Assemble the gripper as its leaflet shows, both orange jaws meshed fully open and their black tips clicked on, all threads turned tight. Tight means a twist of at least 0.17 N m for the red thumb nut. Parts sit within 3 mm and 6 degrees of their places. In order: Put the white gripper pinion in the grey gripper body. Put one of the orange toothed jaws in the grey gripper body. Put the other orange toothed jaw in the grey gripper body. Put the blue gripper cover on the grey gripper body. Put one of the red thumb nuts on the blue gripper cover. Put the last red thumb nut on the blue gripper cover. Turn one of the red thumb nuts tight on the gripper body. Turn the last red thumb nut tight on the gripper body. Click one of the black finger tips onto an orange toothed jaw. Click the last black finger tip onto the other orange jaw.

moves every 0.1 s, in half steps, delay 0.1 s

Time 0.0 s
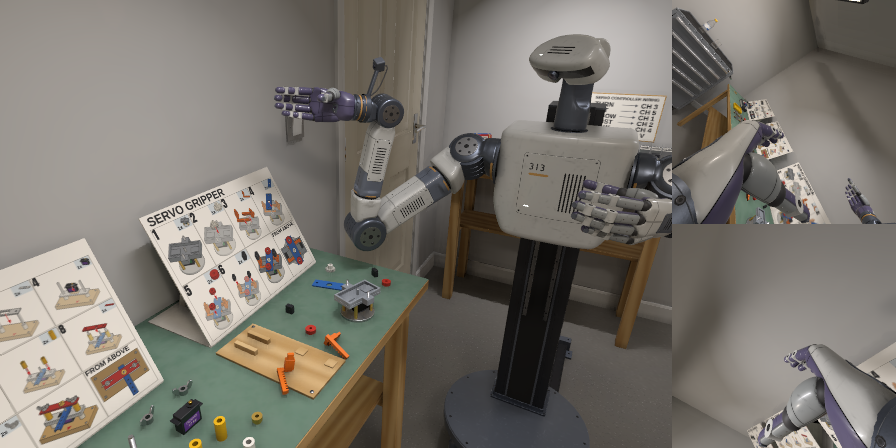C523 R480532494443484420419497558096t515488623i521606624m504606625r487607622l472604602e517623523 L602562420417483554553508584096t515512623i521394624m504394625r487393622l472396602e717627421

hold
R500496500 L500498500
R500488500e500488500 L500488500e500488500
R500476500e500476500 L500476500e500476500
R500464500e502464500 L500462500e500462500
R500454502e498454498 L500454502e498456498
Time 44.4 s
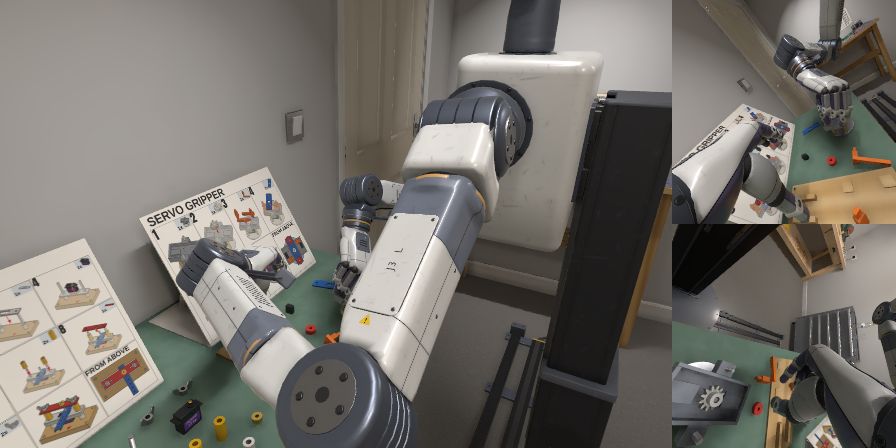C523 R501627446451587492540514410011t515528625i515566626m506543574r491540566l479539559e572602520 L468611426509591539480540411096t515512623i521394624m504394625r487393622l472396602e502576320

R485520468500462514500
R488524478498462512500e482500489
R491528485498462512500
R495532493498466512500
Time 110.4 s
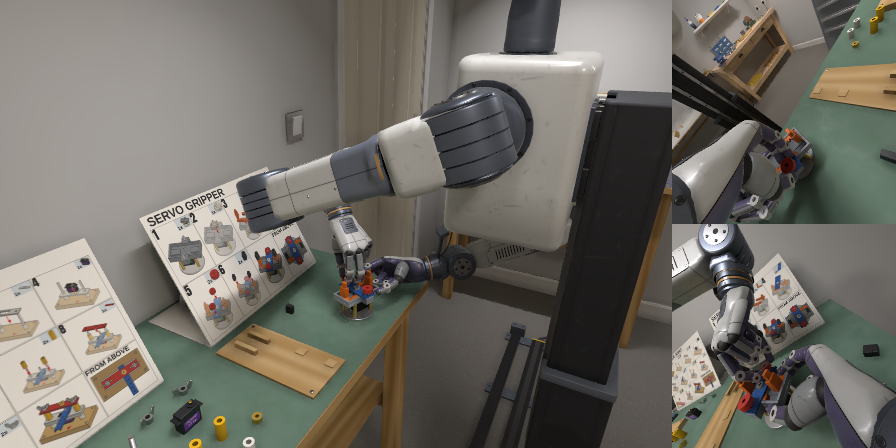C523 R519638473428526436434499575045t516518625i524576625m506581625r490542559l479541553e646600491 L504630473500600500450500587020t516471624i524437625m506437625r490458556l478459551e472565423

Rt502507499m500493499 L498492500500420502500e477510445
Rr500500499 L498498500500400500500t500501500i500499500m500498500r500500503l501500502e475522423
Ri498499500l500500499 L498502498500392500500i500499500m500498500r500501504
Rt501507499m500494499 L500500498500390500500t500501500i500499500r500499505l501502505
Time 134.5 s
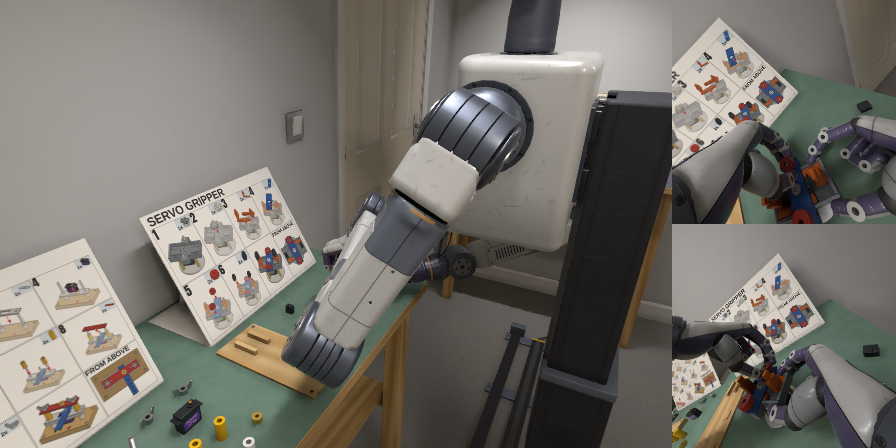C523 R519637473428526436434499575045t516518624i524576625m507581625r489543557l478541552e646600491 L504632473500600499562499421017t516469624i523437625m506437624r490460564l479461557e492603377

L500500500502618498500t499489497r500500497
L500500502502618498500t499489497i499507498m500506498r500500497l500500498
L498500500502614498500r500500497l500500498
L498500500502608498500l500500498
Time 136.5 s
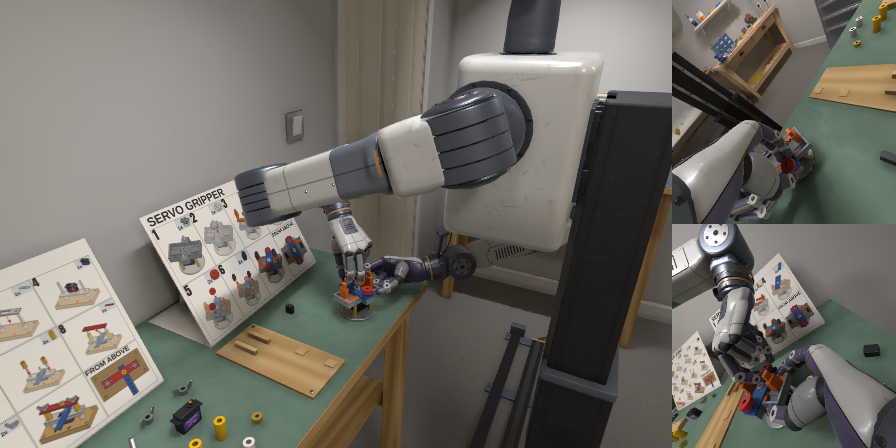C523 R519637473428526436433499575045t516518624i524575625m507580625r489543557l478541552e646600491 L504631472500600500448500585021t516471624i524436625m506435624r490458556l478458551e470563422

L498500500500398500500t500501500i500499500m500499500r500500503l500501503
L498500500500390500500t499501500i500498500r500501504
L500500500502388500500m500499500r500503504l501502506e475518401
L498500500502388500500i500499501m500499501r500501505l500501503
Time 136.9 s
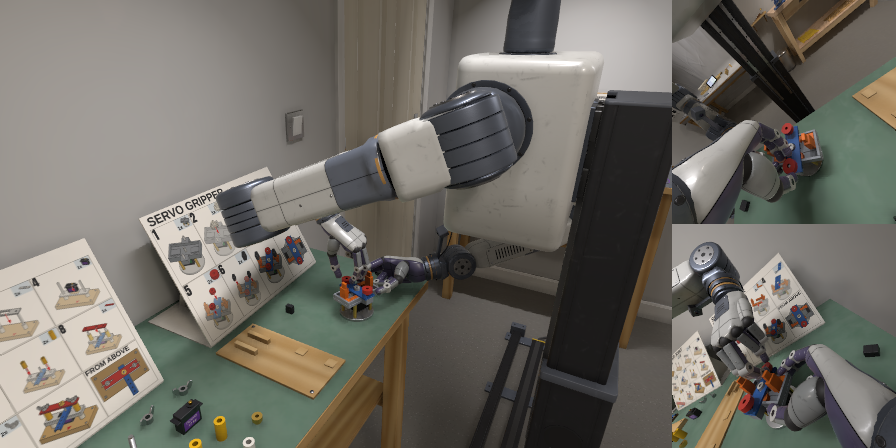C523 R519637473428526436433499575045t516518624i524575625m507580625r489543557l478541552e646600491 L504630473500600499408500539025t516473624i524434625m506433624r490458559l478459553e466567409

L498500500502390500500r500501505
L498502500502390500500t500501500r500500504l500500502
L500500500502390500500e493502408
L502500500502394500500r500500502e502512416
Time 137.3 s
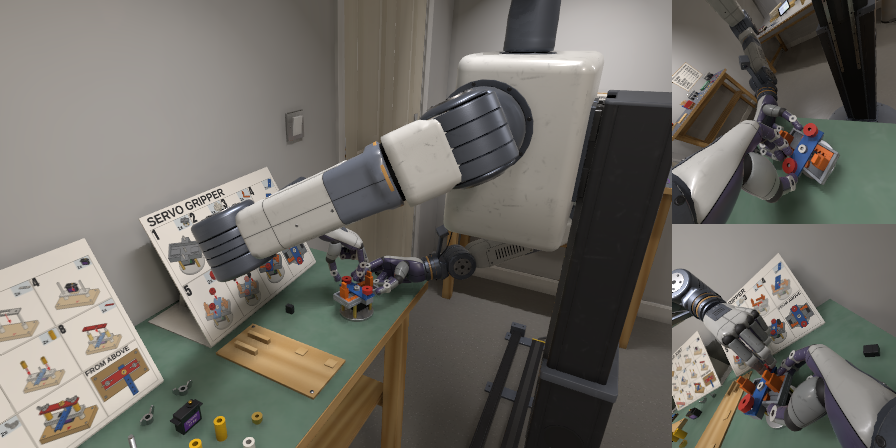C523 R519637473428526436433499575045t516518624i524575625m507580625r489543557l478541552e646600491 L504630473499600499406499466026t515473624i524433626m506432625r490460564l478460556e463569390

L502498500502396500500r500500501l500500502e529552420
L502500500502396500500e549576429
L500500500502392502500
L498500500502392502500l501500501
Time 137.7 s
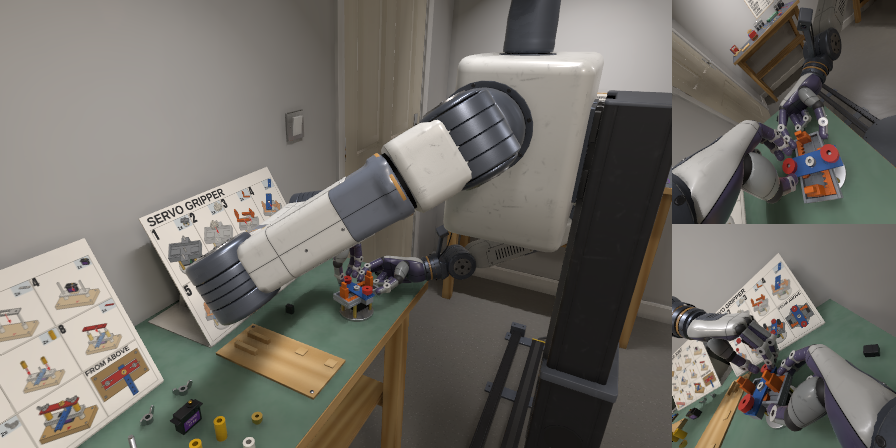C523 R519637473428526436434499575045t516518624i524575625m507580625r489543557l478541552e646600491 L504630472501600499452499412027t515474624i524433626m506432625r490460566l478461559e467577375

L500500502502390502500
L501500504500390502500
L501498504500388502500
L498498502500390502500
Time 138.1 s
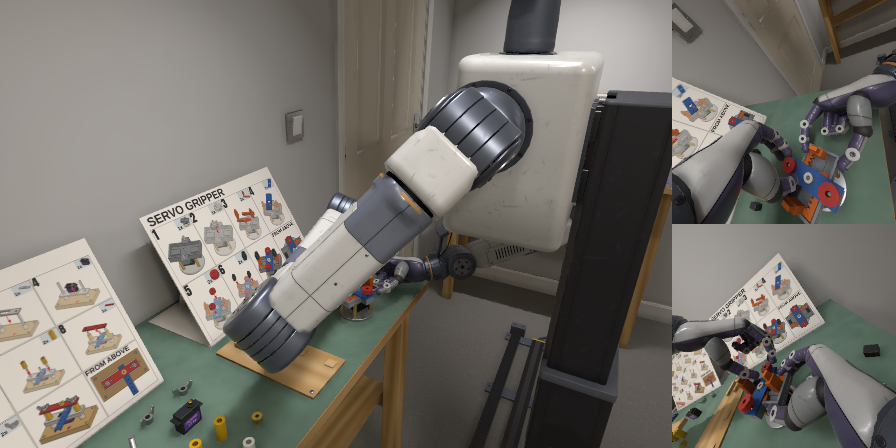C523 R519637473428526436434499575045t516518624i524575625m507580625r489543557l478541552e646600491 L504630472501600500523499403027t515474624i524433626m506432625r490460566l479461560e479592371

L500500500500408502500
L500500500498446502500
hold
hold
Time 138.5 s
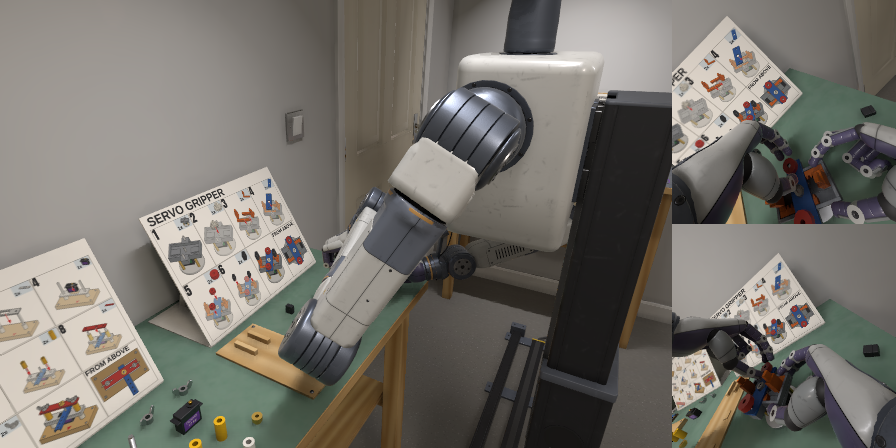C523 R519637473428526436434499575045t516518624i524575625m507580625r489543557l478541552e646600491 L504630472501600501574500432027t515474624i524433626m506432625r490460566l479461560e494604380

hold
L502508500500484502500
L502514502500472502500t500496501i500506500m500505500
L504514501500478500500e519510515
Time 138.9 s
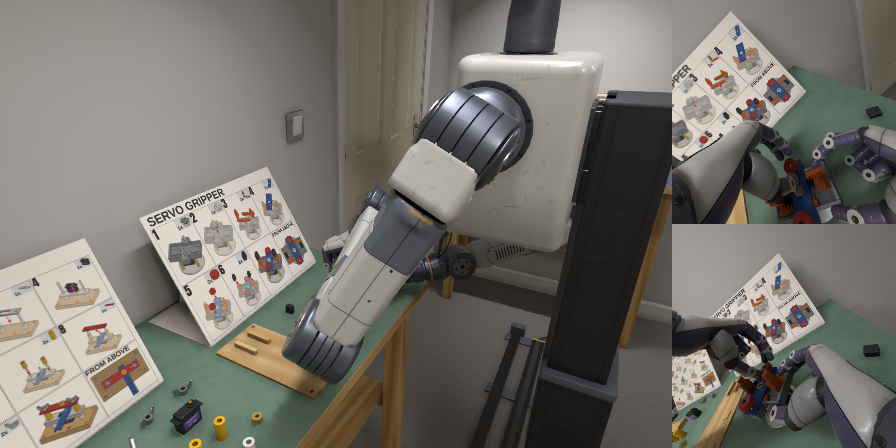C523 R519637473428526436434499575045t516518624i524575625m507580625r489543557l478541552e646600491 L504630472500600500577500436027t515474624i524433626m506432625r490460566l479461560e495605381

L500506502498494500500t500495500m500505500
L498502500498504500500t500497499i500503499m500501499
L500502498500514500500t501493497i499505498m500503498r500500498l500500498
L500502498500550500500t501489497i499506498m500504498r500500497
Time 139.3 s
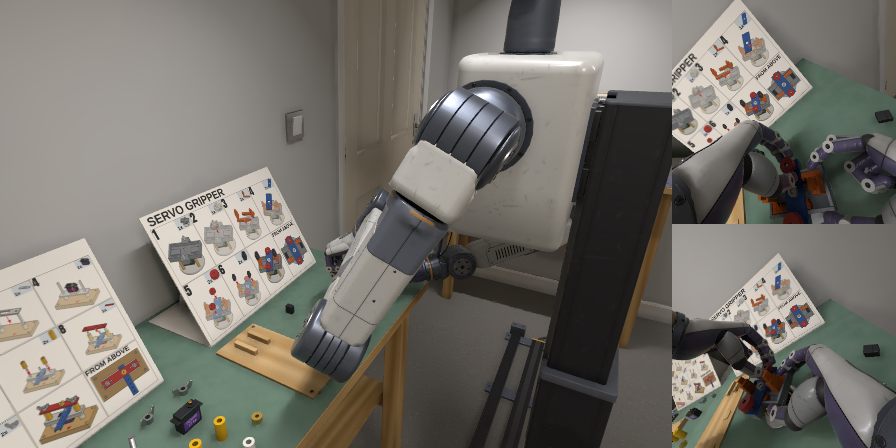C523 R519637473428526436434499575045t516518624i524575625m507580625r489543557l478541552e646600491 L504632473500600500582500443019t515471625i524437626m506437626r490460566l479461560e497606383

L500502500500588500500t501488497i499507498m500505498l501500497
L498500500500612500500t500488497i499508498r500500497e407426439
L500500498500618498500i498509497m500506498r500500497l501500498
L500500500500618498500r500500497l500500498
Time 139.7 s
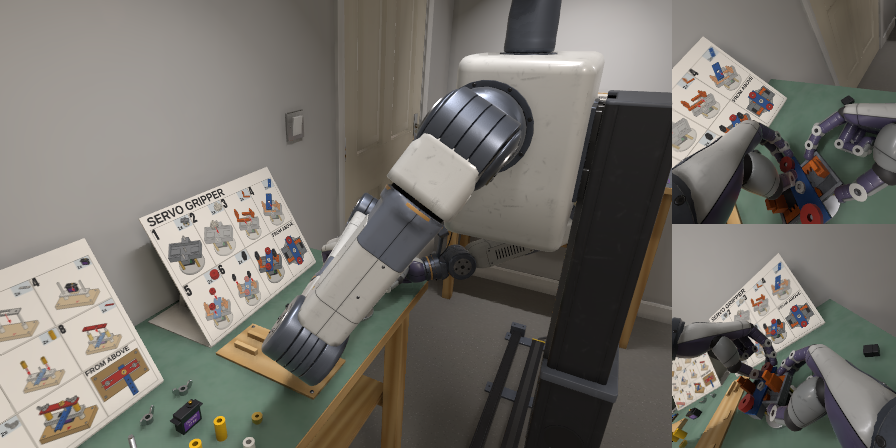C523 R519637473428526436434499575045t516518624i524575625m507580625r489543557l478541552e646600491 L505632472499600499545500411016t517468624i524438625m506438625r490460563l479460557e485598374

L500500500502618498500r500500497l500500498
L500500500501612496500t499488496r500500497l500500498
L498500500501606496500i499507498l500499498
L498500500500604498500e454432554
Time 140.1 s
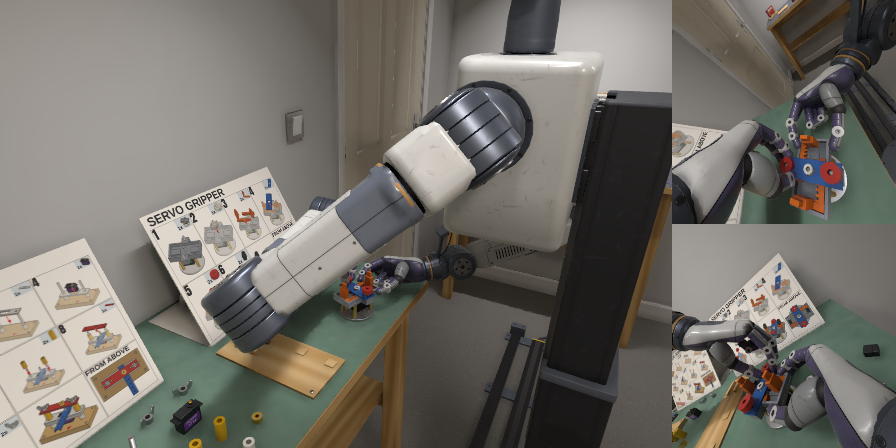C523 R519637473428526436434499575045t516518624i524575625m507580625r489543557l478541552e646600491 L505632472499600499469499405016t516469624i524438625m506438625r490460559l479460554e469580373

L498500500500604498500r500499498l500499498
L500500500500604498500
L500500500500610498500
L500500500500616498500t498488497i499511497m500504499r499499499l500499499
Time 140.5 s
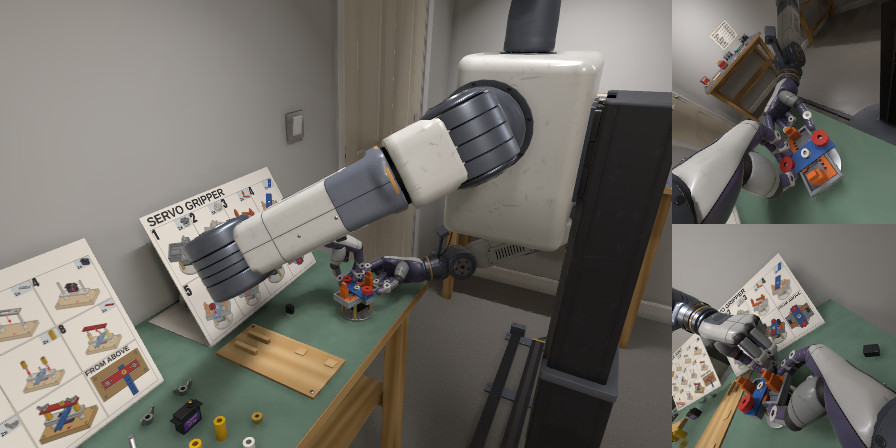C523 R519637473428526436434499575045t516518624i524575625m507580625r489543557l478541552e646600491 L504632472499600500415499447017t516469624i524436626m506438625r491460557l479459552e463571385

L500500500500618500500i499511497
L502500498498618500500t500486496m499503498r499498499e516480611
Ri499500500r500500501 L499500496498620502500t500499500i500507498m500497501r500501507l501502506
Rt501510499m499494499 L495500497498618502500i501506499m500496502e522462606
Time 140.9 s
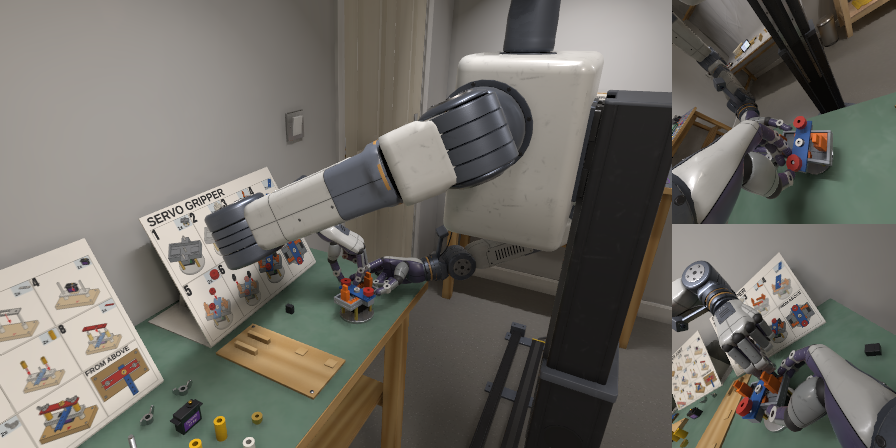C523 R518637473428526436433499575047t516516625i524576626m507580625r489543557l478541552e646600491 L505632473501600501402501522011t514464623i523434627m506443623r490458556l478458551e465569404

Rt500511498i498495499m499498500 L498502498498620502500i501501500m501494503
Rt498499500i500500499m499502502r500498507l501498506 L500502498498600502500t500510501i501494500m501486503r500500502
Ri501501500r500498505l500498505 L502502500500562502500i500493500m500486502r500500502l500500502
Rt498493501 L502498500500518502500m500488500r500500502
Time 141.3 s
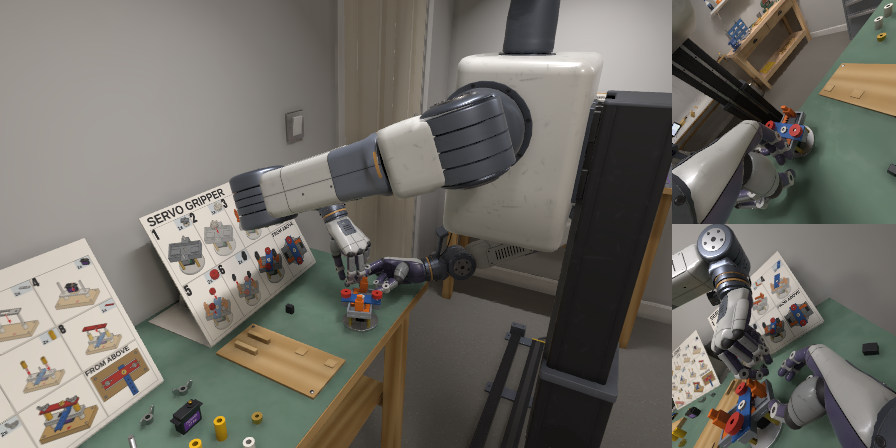C523 R519638473428526436433500575037t516523624i523574625m506575624r490542559l478540553e646600491 L504632472501600500445501583016t515469624i524438625m507438625r490460563l479460557e470563422

Rr500500502l500500502 L500494500500492502500t500502500m500493500r500500502l500500502
Rt499497500 Li500499500m500496500
Rr500500502l501500502 Lm500499500r500500501
Rt499499500r500500502 Lm499501500
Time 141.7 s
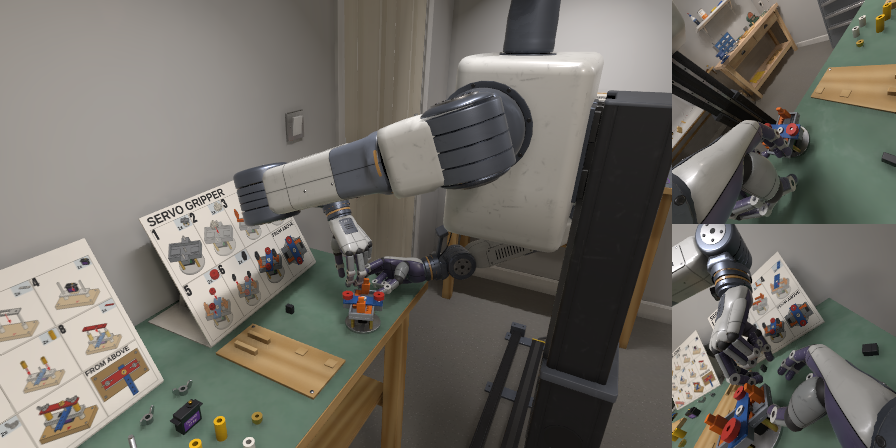C523 R519638473428526436433500575045t515516625i524576625m506577626r490541564l478539558e646600491 L504631472500600500449500586030t515474624i524433625m507426626r490460565l479460559e470563423

R500500500t500501500l501500501 Lm499502500
R503498504500498500500t500498500i500503500m500503499 L500490500m499503500l500501500
R511494514500492500500 L500468500m500503500
R513490520500482500500t501491500i500510500m500509500 L498454500500494500500m500503500
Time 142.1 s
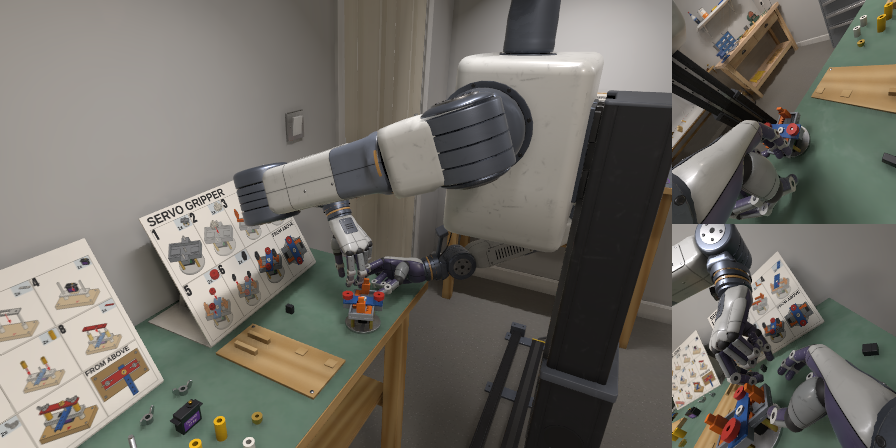C523 R519638473428526436433500574047t514515624i524576625m506577626r490541566l479539559e646600492 L504630472500600500449500586029t515475624i524432625m506429625r490460566l479461560e470562423

R505488517500472500500i500510500m500509500 L498462500500482500500
R492488512500464500500 L498478498500470500500
R483488509500460500500 L495490497500462500500
R483490509500460500500 L495496497500460498500
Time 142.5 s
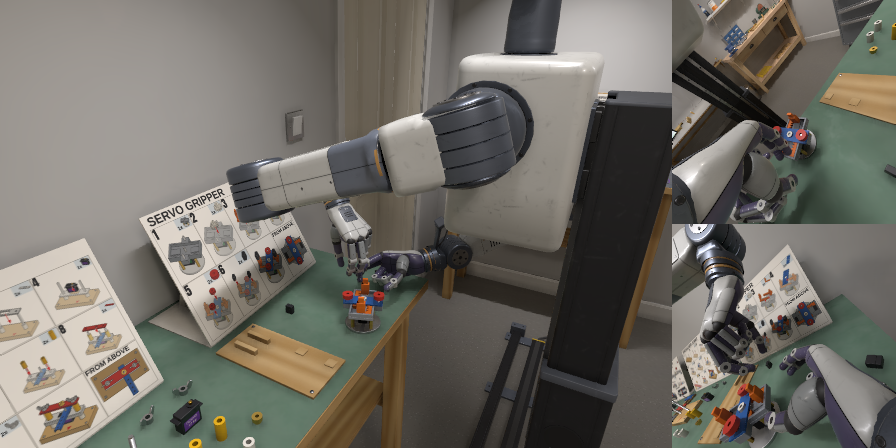C523 R520636476440526424422499562065t515507625i524587625m506587625r490541566l479539559e642595513 L504623472500600500440500580028t515475624i524432625m506432625r490460566l478461559e468560420

R485490507500460500500 L495498495500460498500e487504470
R485492505500460498500 L495498495500462500500
R484492503500460498500 L495498495500460500500
R486496500500462500500 L495498495500460500500
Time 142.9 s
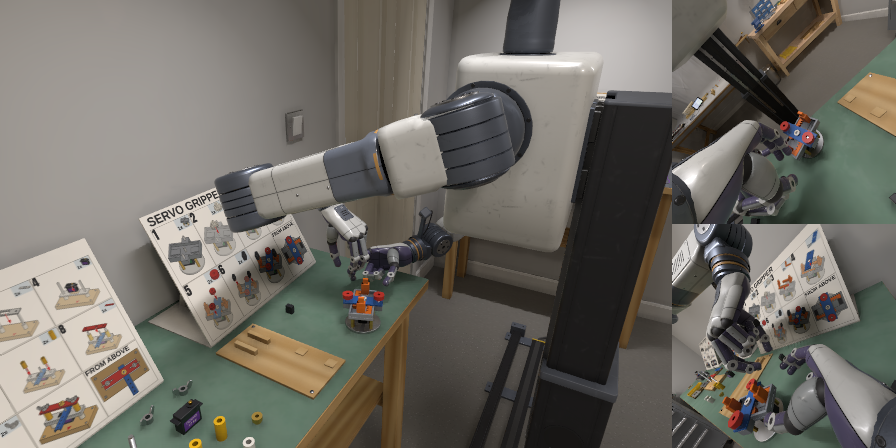C523 R518634476462526411408500539067t515506624i524588625m506588625r490541566l479539559e625586538 L503622472500600500421500561028t515475624i524432625m506432625r490460566l478461559e465561414

R488500490500466500500 L495498495500460500500
R491502485500474500500 L495498493500462500500
R496500488500484500500 L495500493502460500500
L495500495502460500500e489500457
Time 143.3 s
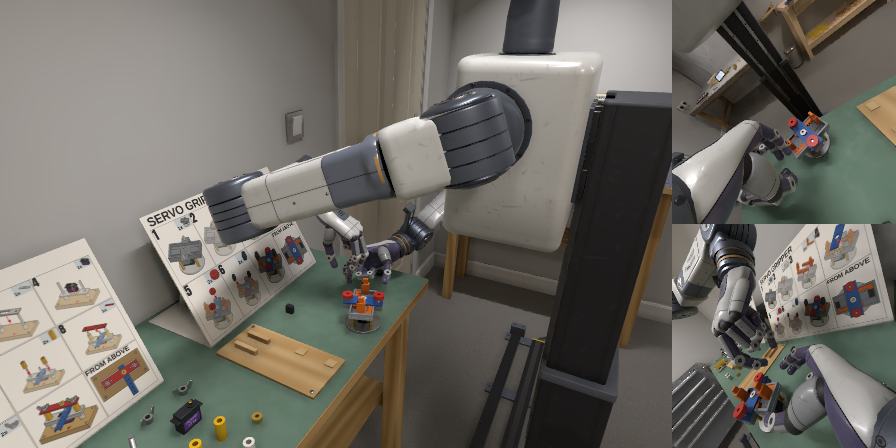C523 R516633475483526405402500518067t515506624i524588625m506588625r490541566l479539559e609579548 L502622471500600499407500537028t515475624i524432625m506432625r490460566l478461559e463563406

L497500494500460500500
L495500497500462500500
L495500497500460500500
L495500497500460500500
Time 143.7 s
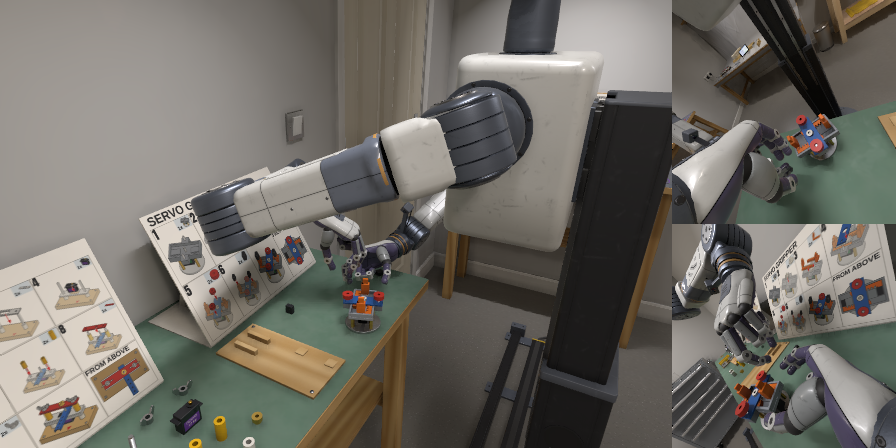C523 R516633475486526404401500515067t515506624i524588625m506588625r490541566l479539559e607579549 L502622470500600500401500511028t515475624i524432625m506432625r490460566l478461559e461563398

L497500494500460500500
L497500494500462500500
R500500500 L495500495502462500500
L495500497502460500500e495496460
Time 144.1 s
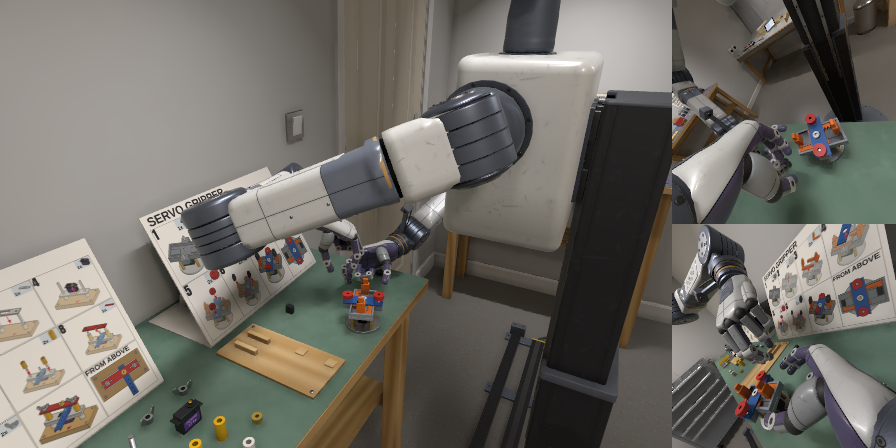C523 R516633474486526404401500515067t515506624i524588625m506588625r490541566l479539559e607579549 L501622469500600499401500484028t515475624i524432625m506432625r490460566l478461559e460564390

L497500496500460500500
L497498496500460500500
L497500496500462500500
L497500496500462500500
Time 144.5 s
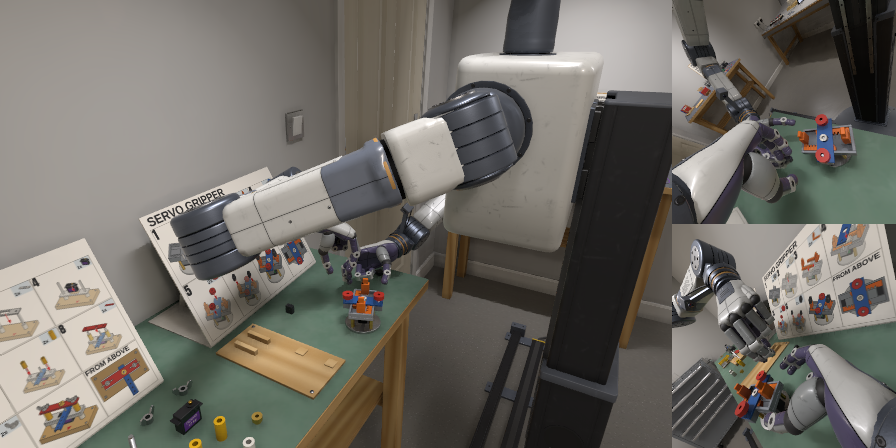C523 R516633474485526404401500515067t515506624i524588625m506588625r490541566l479539559e607579549 L500622468500600500409500458028t515475624i524432625m506432625r490460566l478461559e460563383

L497500496500460500500
L495500497502460500500
L495498497502460500500
L498498498500466500500
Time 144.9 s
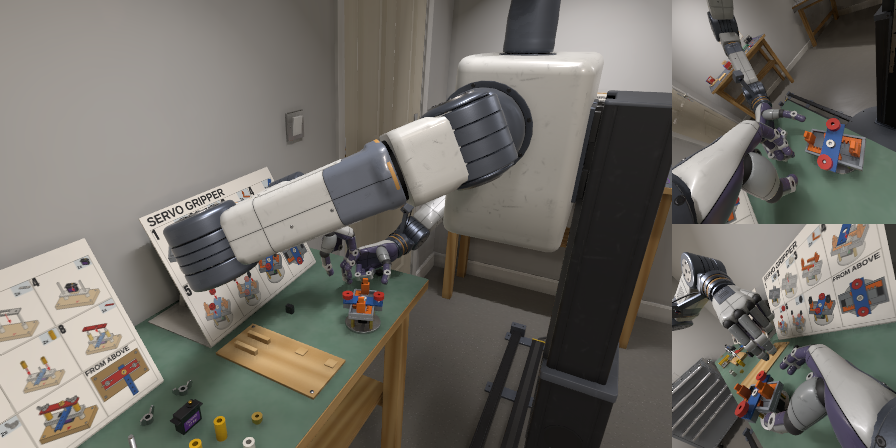C523 R516633475485526404401500515067t515506624i524588625m506588625r490541566l479539559e607579549 L499622467500600500424500435028t515475624i524432625m506432625r490460566l478461559e460563376

L500500498500480500500
hold
hold
hold
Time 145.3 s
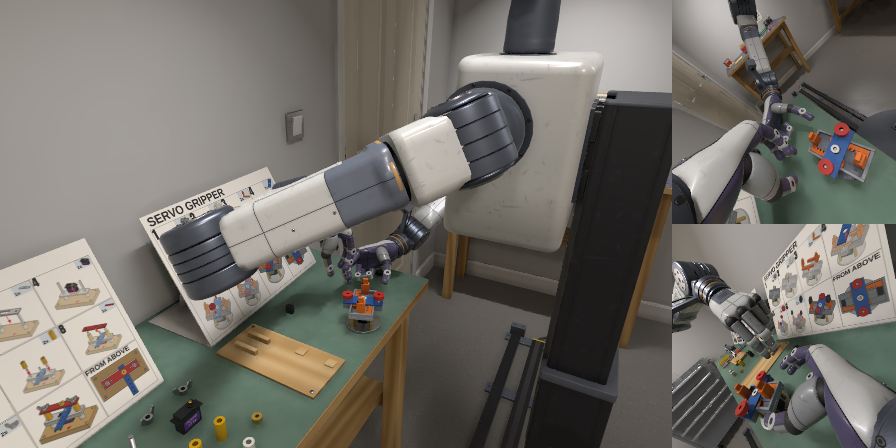C523 R516633474485526404401500515067t515506624i524588625m506588625r490541566l479539559e607579549 L499622467500600500435500424028t515475624i524432625m506432625r490460566l478461559e460564372

R498508488500500498500
R496514476
R494518466500502498500
R495518468
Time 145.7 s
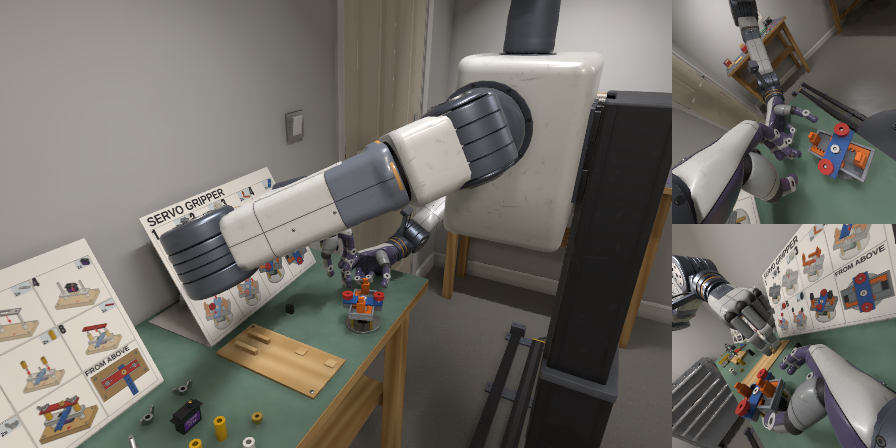C523 R516635472486526404401501515067t515506624i524588625m506588625r490541566l479539559e606580548 L499622467500600500435500424028t515475624i524432625m506432625r490460566l478461559e460564372

R495516472
R496514478
hold
hold
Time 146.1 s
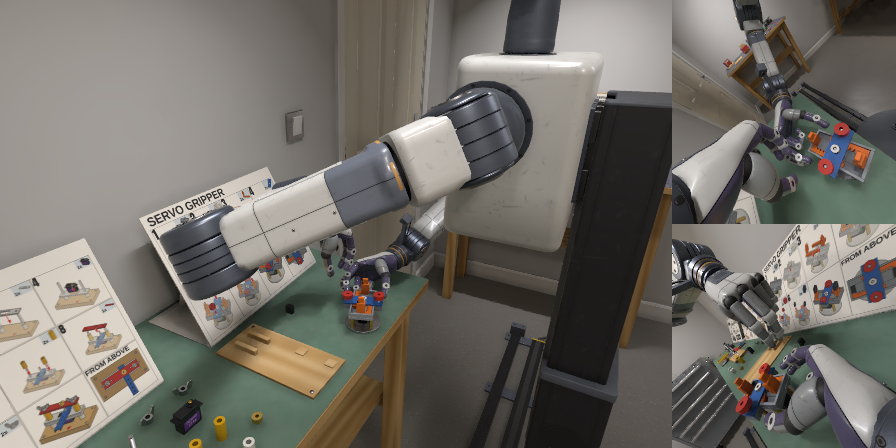C523 R515638466485526405401501516067t515506624i524588625m506588625r490541566l479539559e605585545 L499622467500600500435500424028t515475624i524432625m506432625r490460566l478461559e460564372

R500500500
Rt500511500i500488500m500489500
Ri499494500m500495500r500500499
Rt500504500i500497500m500497500r500499500
Ri500496500m500495500
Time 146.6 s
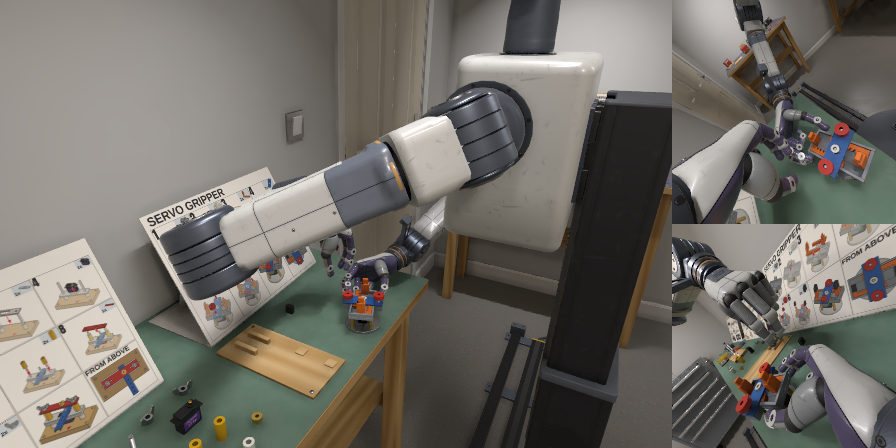C523 R515638466485526405401501516052t515514625i524580625m506581625r490541566l479539559e605585545 L499622467500600500435500424028t515475624i524432625m506432625r490460566l478461559e460564372

Rt501515497i499491499m500491498r500500499l500500499
Rt502533492i498483497m500484496r500500497l500500497
Rt504541487i498480496m500482494
Rt503534491i499483497m500485496r500500497l501501497
